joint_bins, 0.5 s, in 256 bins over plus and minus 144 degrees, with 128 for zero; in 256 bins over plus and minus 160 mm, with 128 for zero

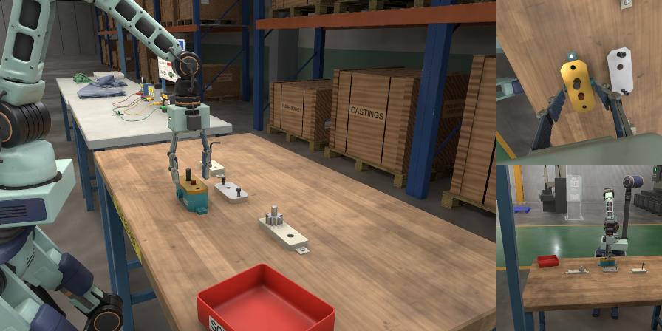R joints 29 16 30 118 -11 48 -98, 429 -18 84, -1 0 -100, 97 26 -1, 70. Torso joints 324. Base. Camera 373 -1008 431, 20 93 -31, 98 -21 0

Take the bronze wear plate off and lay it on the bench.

128 129 128 128 127 127 129 130 128 128 128 128
